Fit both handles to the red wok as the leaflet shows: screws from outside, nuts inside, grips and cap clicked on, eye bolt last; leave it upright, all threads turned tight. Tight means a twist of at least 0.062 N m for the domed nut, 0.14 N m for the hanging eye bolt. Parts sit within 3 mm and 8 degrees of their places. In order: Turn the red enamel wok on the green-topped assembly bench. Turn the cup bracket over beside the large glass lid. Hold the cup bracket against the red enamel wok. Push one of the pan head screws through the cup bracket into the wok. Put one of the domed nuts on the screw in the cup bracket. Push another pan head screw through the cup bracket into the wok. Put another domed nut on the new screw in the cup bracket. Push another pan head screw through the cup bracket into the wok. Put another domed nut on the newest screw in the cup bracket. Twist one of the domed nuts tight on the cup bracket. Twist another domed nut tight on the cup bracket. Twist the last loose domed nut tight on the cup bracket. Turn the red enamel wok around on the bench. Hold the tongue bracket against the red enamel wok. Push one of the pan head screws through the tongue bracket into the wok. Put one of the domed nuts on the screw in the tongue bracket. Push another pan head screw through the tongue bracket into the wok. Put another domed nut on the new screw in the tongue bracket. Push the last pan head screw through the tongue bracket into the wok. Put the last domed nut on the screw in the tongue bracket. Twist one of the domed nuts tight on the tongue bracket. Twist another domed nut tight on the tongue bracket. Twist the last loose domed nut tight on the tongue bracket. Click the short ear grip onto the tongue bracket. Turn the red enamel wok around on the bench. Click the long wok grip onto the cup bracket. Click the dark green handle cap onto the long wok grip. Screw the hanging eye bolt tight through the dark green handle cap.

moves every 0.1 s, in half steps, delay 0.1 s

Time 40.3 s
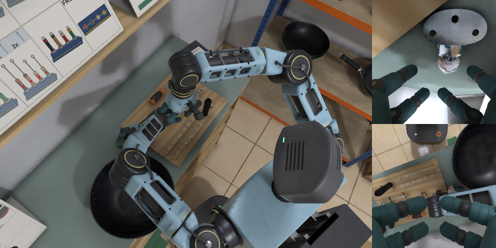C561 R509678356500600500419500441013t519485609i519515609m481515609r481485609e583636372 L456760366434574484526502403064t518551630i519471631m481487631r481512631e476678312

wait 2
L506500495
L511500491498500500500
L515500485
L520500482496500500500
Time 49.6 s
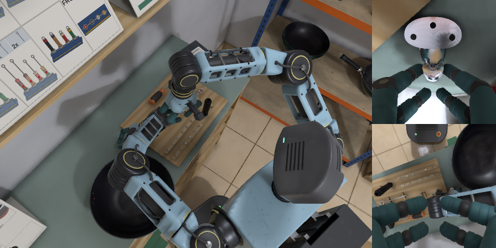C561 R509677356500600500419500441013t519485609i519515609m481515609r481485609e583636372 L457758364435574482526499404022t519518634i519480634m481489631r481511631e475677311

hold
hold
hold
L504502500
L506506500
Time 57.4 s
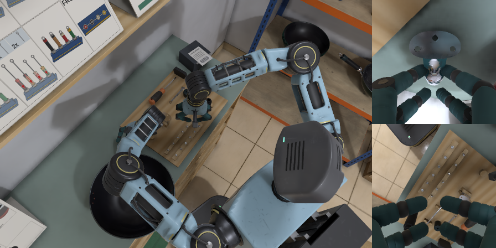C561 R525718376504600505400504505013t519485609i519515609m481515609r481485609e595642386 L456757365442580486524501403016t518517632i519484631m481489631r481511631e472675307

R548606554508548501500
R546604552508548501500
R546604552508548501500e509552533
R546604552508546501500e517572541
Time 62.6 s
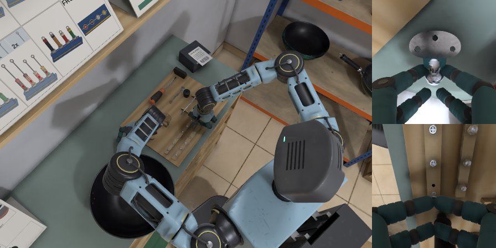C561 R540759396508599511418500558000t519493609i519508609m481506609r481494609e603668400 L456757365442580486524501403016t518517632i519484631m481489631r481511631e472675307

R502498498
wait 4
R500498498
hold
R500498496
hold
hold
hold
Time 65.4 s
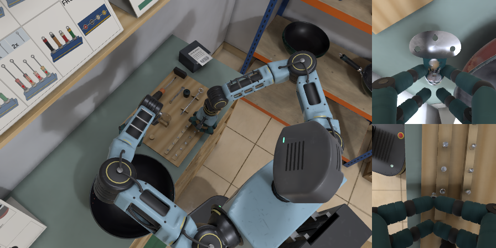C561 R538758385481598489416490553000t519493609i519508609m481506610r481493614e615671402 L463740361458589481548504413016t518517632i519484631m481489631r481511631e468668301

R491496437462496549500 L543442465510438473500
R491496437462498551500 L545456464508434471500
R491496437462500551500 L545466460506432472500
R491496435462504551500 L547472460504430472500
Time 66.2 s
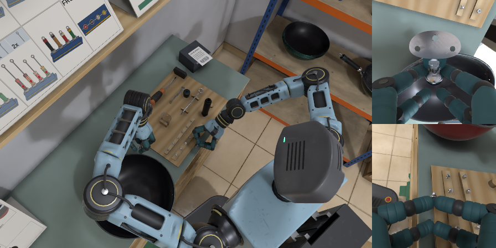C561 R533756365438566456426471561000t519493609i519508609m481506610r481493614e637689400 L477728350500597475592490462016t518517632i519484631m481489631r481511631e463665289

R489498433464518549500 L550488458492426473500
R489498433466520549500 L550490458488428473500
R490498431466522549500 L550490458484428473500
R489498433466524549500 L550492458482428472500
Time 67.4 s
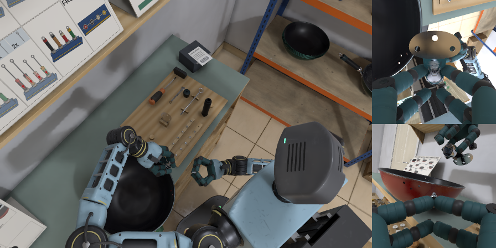C561 R526753332405477479484478596000t519492609i519508609m481506610r481493614e651741335 L503724330566574491552463577016t518517632i519484631m481489631r481511631e457672262

R462520447489516513500 L554510456461438467500
R454524450 L556514456459440467500
R452528454 L558520457455442464500
R451528456 L558524457455444464500
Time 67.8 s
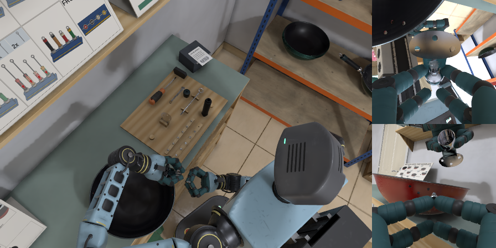C561 R520756324406469490495484599000t519492609i519508609m481506610r481493614e641742316 L512726323580560502516476596016t518517632i519484631m481489631r481511631e458676250

R459524463 L549524462460452469500
R468518469 L538520471470464473500
R482512480 L526512482481478484500
L515506491
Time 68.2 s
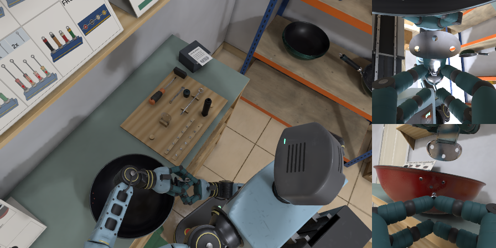C561 R513760318406468490495484599000t519492609i519508609m481506610r481493614e633743312 L519729318588547512489496599016t519517632i519484631m481489631r481511631e461680240

hold
R502500500
hold
hold
hold
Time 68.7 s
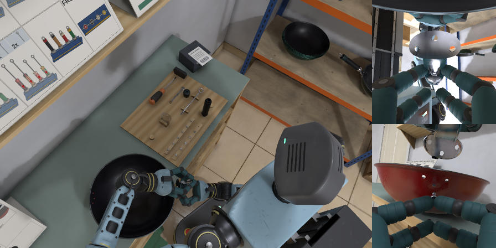C561 R512760317406469490495484599000t519492609i519508609m481506610r481493614e632743312 L520730317588545513485499599016t519517632i519484631m481489631r481511631e462681238

hold
R504500502
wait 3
R502500500
hold
hold
L502508498500500498500
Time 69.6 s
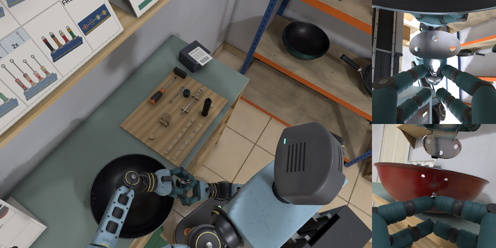C561 R512761317405469490495484599000t519492609i519508609m481506610r481493614e632743312 L520730317588545513486499599016t518517632i519484631m481489631r481511631e462681238

L502518498
L500534498500502496500
L498544498500502496500
L496544498
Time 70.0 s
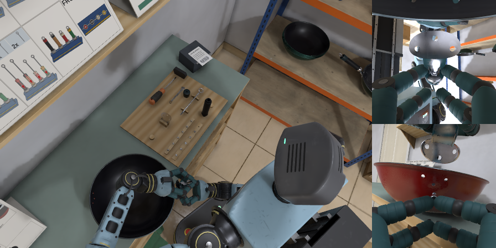C561 R512761317405469490495484599000t519492609i519508609m481506610r481493614e632743312 L520732317589544513486499599016t518517632i519484631m481489631r481511631e462681239

L492540497498500498500
L488530497
L484522497
L486514497
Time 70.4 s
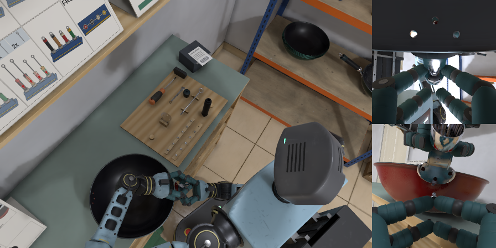C561 R512761317405469490495484599000t519492609i519508609m481506610r481493614e632743312 L519738317590542512487500599016t519517632i519484631m481489631r481511631e461683242

L488508497
hold
hold
hold
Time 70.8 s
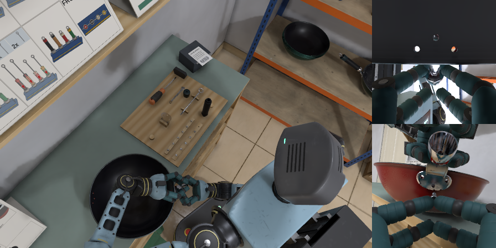C561 R512761317405469490495484599000t519492609i519508609m481506610r481493614e632743312 L517741316590542512486500599016t519517632i519484631m481489631r481511631e461683242

hold
L500498500502502498500
L496496500502504498500
L496496498
L496496498
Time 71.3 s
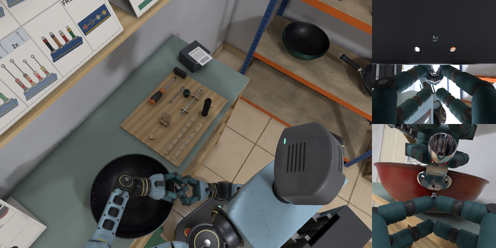C561 R512761317405469490495484599000t519492609i519508609m481506610r481493614e632743312 L516740316590542512487499599016t519517632i519484631m481489631r481511631e461683242

hold
hold
hold
R500496498
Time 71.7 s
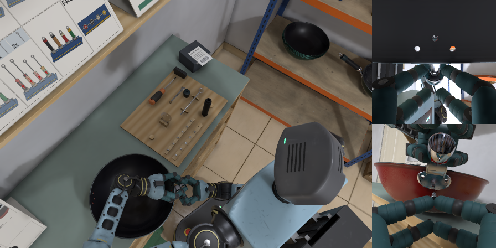C561 R512761317405469490495484599000t519492609i519508609m481506610r481493614e632743312 L515740316590542511488499599016t518517632i519484631m481489631r481511631e461683242

R496492498500498500500
R490486495
R486484495
R484484495500498500500
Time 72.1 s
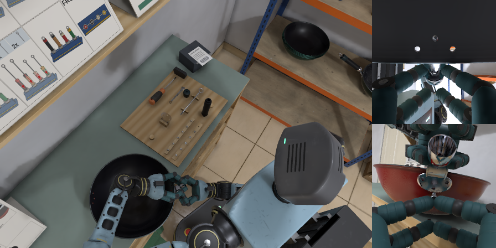C561 R511760317406469489494484599000t519492609i519508609m481506610r481493614e631743312 L515740316590542511488499599016t518517632i519484631m481489631r481511631e461683242

R484488497
R488494497e491506509
R492498499 Le498494504
hold
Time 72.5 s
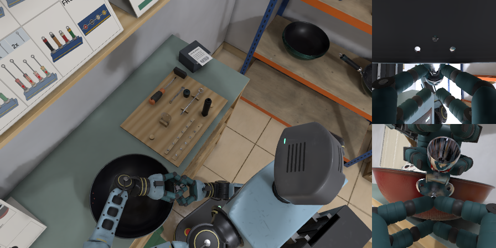C561 R508758316406469488493484598000t519492609i519508609m481506610r481493614e630743312 L515740316590542511488499599016t518517632i519484631m481489631r481511631e461683242

hold
hold
hold
hold
R500500498498500502500
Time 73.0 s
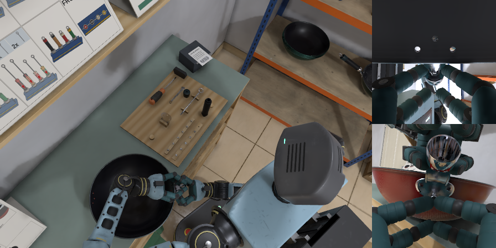C561 R508758316406469488493484598000t519492609i519508609m481506610r481493614e629744313 L515740316590542511488499599016t518517632i519484631m481489631r481511631e460682242

hold
R498500498
hold
R498498500
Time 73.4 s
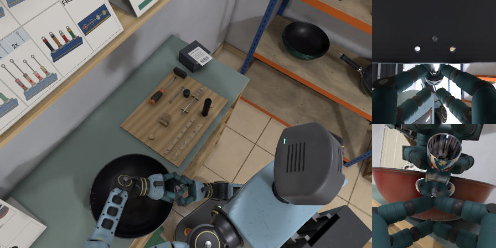C561 R508758316406469489493485599000t519492609i519508609m481506610r481493614e629744313 L515740316590542511488499599016t519517632i519484631m481489631r481511631e460682242

R498498500
R498498500
R498500500
R496498500
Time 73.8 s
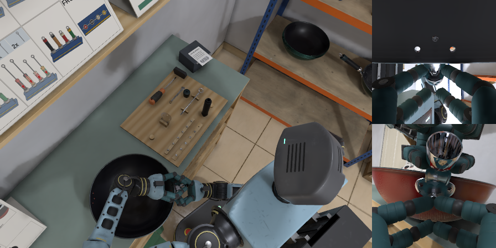C561 R507758316406468489493485599000t519492609i519508609m481506610r481493614e628744313 L515740316590542511488499599016t519517632i519484631m481489631r481511631e460682242

R496498500
R496496500
R496496500
R496496500
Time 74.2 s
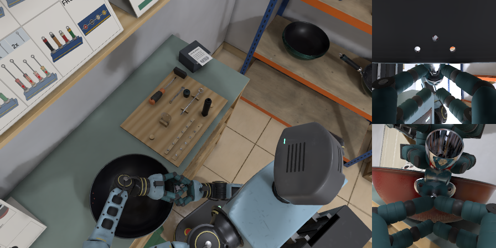C561 R506758316406468489493485599000t519492609i519508609m481506610r481493614e627744313 L515740316590542511488499599016t519517632i519484631m481489631r481511631e460682242

R496496498
R496496498
R496496498
hold
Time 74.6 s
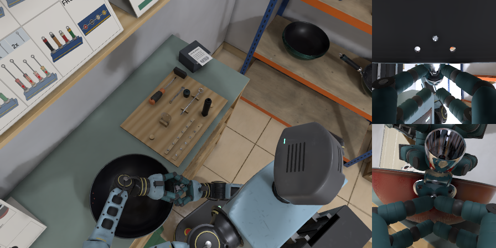C561 R505757316406468489493485599000t519492609i519508609m481506610r481493614e626744313 L515740316590542511488499599016t519517632i519484631m481489631r481511631e460682242

hold
hold
hold
Lt500509500i500491500
Lt500525498i500486500
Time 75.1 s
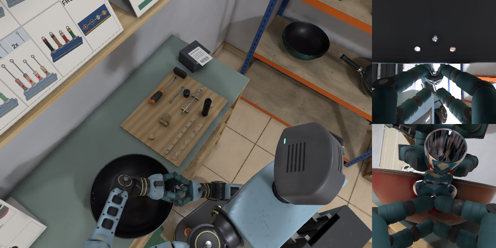C561 R505757316406468489493485599000t519493609i519508609m481506610r481493614e626744313 L515740316590542511488499599016t519517632i519484631m481489631r481511631e460682242

Lt500524497i500486499
Lt500514498i500487499
Lt500498501i500495500
Lt500492502i500499500
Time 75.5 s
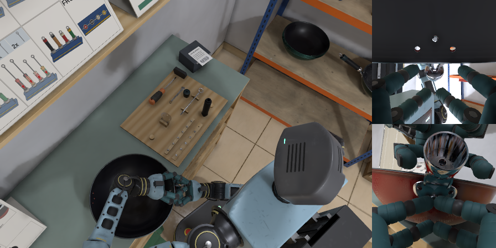C561 R505757316406468489493485599000t519492609i519508609m481506610r481493614e626744313 L515740316590542511488499599053t519540629i519471631m481489631r481511631e460682242

Lt500492501i500502500
Lt500495500
Lt500497500
hold
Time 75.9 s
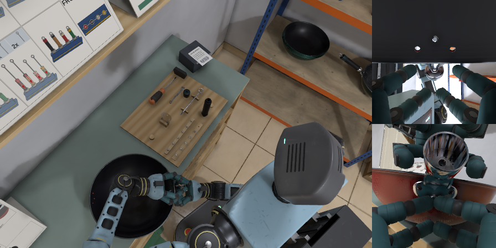C561 R505757316406468489493485599000t519493609i519508609m481506610r481493614e626744313 L515740316590542511488499599046t519531631i519470631m481489631r481511631e460682242

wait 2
L492494499
L478486498
L462472495
L454460494
L464464493
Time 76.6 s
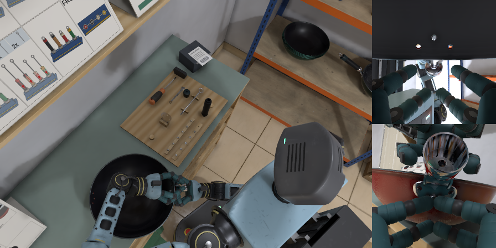C561 R505757316406468489493485599000t519493609i519507609m481506610r481493614e626744313 L512738316590542511488499599044t519530631i519470631m481489631r481511631e461682241

hold
hold
hold
hold
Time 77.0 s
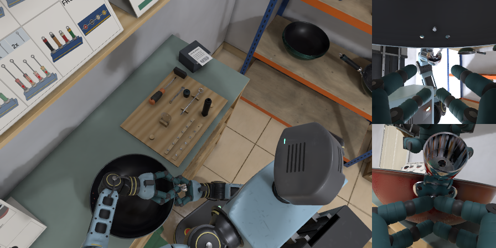C561 R505757316406468489493485599000t519493609i519507609m481506610r481493614e626744313 L507734315590542511488499599044t519530631i519470631m481489631r481511631e462681239

hold
L503498512497504508500t500506496i500493495m500488499r500513499
L504498528497510516500t500500484i500502482m500483482r500518482
L504496552492518529500t500497482
L506498569491524541500t500495485i500505485m500491484r500509484
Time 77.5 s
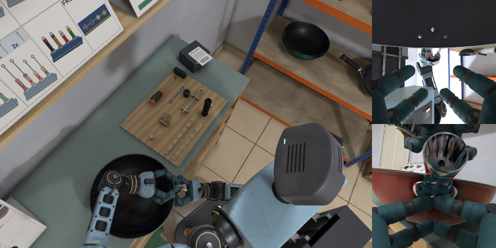C561 R505757316406468489493485599000t519493609i519507609m481506610r481493614e626744313 L507734316590543510489500599048t519532629i519468629m481484630r481516631e461681241

L507500583490526551500t500495491i500505491m500499490r500501490
L509506587493526556500t500493496i500507495m500505494r500495494e489452636
L509514591497526556500t500491498i500508497m500507496r500493496
L509524591501526558500t500490499i500509499m500509498r500492498
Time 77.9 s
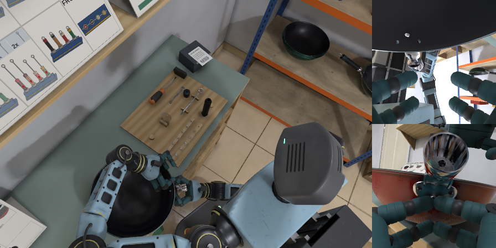C561 R505757316406468489493485599000t519493609i519507609m481506610r481493614e626744313 L507735328576565494504505600033t519525610i519475611m481475611r481526611e457676259

L508536595507524559500t500494499i500506499m500506499r500494499
L510550597511522559500t500495499i500506499m500505499r500494499
L510564599517522558500t500499499i500501499m500501499r500499499
L510572597522520556500t500496498i500506497m500505497r500494497
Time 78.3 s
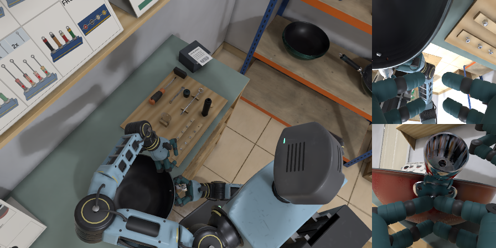C561 R505757316406468489493485599000t519492609i519507609m481506610r481493614e626744313 L508741343551585486516507598016t519516609i519483609m481483609r481518609e460669281

L509568585522516548500t500499500i500502500m500503500r500497500
L509556567521512536500t500497499i500505498m500505498r500495498
L505536541516508523500t500501501i500499501m500499501r500501501
Li500499501m500500501r500500501
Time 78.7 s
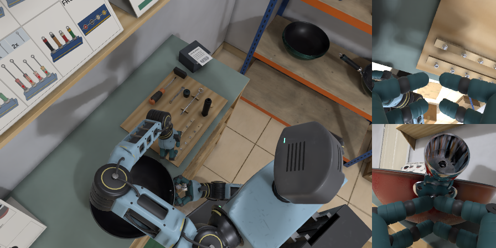C561 R505757316406468489493485599000t519492609i519507609m481506610r481493614e626744313 L508752357525596491525503597010t519513608i519487608m481486608r481514608e467668298

hold
Lm500500501r500500501
hold
hold
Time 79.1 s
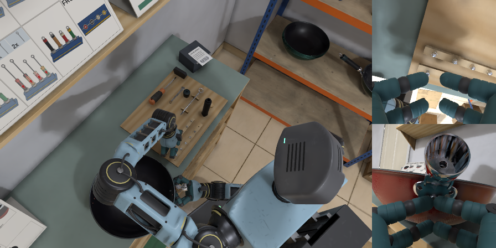C561 R505757316406468489493485599000t519492609i519507609m481506610r481493614e626744313 L508754360520598495527500596011t519514609i519486609m481486609r481514609e468668300

hold
hold
L500500498
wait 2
L502510498500496500500
L502520500498490500500
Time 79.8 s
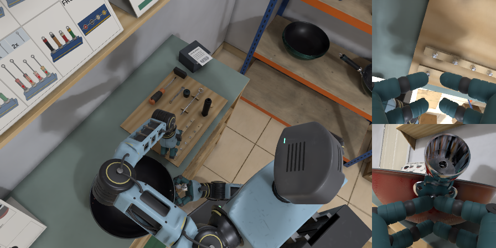C561 R505757316406468489493485599000t519492609i519507609m481506610r481493614e626744313 L508754360520598495527500596011t519514609i519486609m481486609r481514609e468668300

L502538502498482500500
L502550504500478500500
L502554504500478500500
L502548502500482500500
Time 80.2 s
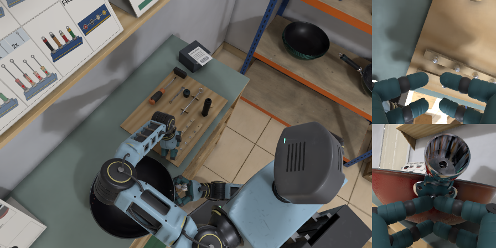C561 R505757316406468489493485599000t519492609i519507609m481506610r481493614e626744313 L508759360521598495519501598011t519514609i519486609m481486609r481514609e468670301

L502536500500488500500
L502522500
hold
hold
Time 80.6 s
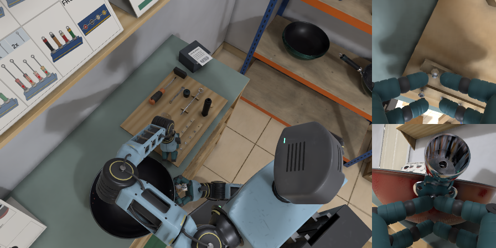C561 R505757316406468489493485599000t519492609i519507609m481506610r481493614e626744313 L508766361521598497512501599011t519514609i519486609m481486609r481514609e469674303

hold
hold
L502498500
L504498502
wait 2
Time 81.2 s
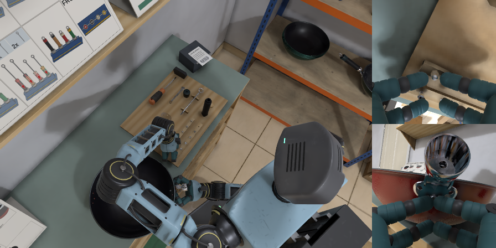C561 R505757316406468489493485599000t519492609i519507609m481506610r481493614e626744313 L508766361521598497511501599011t519514609i519486609m481486609r481514609e469674303

L502498500
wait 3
Lt500495500i500505500m500505500r500495500
hold
Lt500495500i500505500r500495500
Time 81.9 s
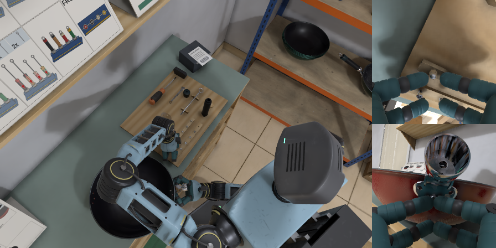C561 R505757316406468489493485599000t519492609i519507609m481506610r481493614e626744313 L508766361521598497511501599010t519513609i519487609m481487609r481513609e469674303

Lt500495500i500505500m500505500r500495500
Lt500501500i500499500m500505500r500495500
Lt500501500i500499500m500505500
Lt500498499i500503498m500501499r500499498
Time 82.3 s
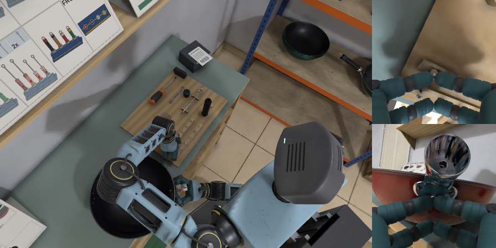C561 R505757316406468489493485599000t519492609i519507609m481506610r481493614e626744313 L508766361521598497511501599001t519508609i519491610m481493609r481507609e469674303

Lt500496498i500506497m500502497r500497497
Lt500495497i500507496m500504496r500495495
Lt500497498i500505497m500503497r500496497
Lt500498499i500504498m500502498r500497498
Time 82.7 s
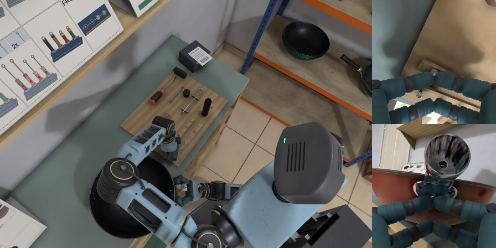C561 R505757316406468489493485599000t519492609i519507609m481506610r481493614e626744313 L508766361521598497511501599000t519508608i519492608m481494608r481506608e469674303

L500500498i500503499
L502498498
L502496498
L502494498
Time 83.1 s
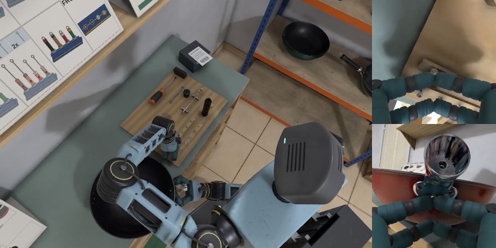C561 R505757316406468489493485599000t519492609i519507609m481506610r481493614e626744313 L508766361521598497511501599000t519507608i519493608m481493608r481506608e469674303

L502488498
L500484498t500497499i500504498m500503498r500497498e500486498
L500478500t500497498i500504497m500504497r500496497
L500474500
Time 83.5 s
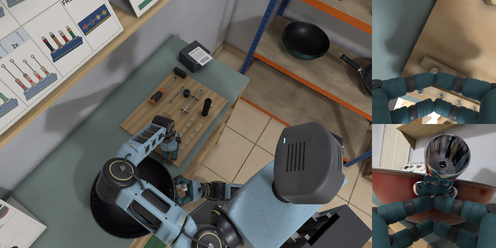C561 R505757316406468489493485599000t519492609i519507609m481506610r481493614e626744313 L508764361521598497511500599000t519507609i519493609m481493608r481506608e469673302

L502472500t500497498i500505497
L502472498t500498499i500503498m500502499r500497499
Lt500499500i500502499m500501500r500499500
hold
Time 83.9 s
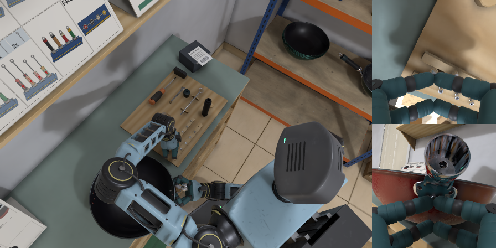C561 R505757316406468489493485599000t519492609i519507609m481506610r481493614e626744313 L508760361521598497511500599000t519507609i519493609m481494608r481506608e469670302

L502496500
Lt500498499
hold
hold
